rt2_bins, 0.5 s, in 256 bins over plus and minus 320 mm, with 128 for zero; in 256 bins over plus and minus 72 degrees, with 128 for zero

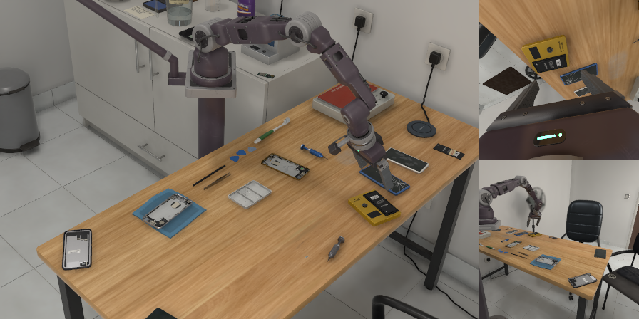R 407 463 112, -22 40 -89, -88 -48 0, 101. Camera 1795 29 1150, -81 3 -58, 2 100 3

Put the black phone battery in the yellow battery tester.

0 125 124 129 128 128 128 22
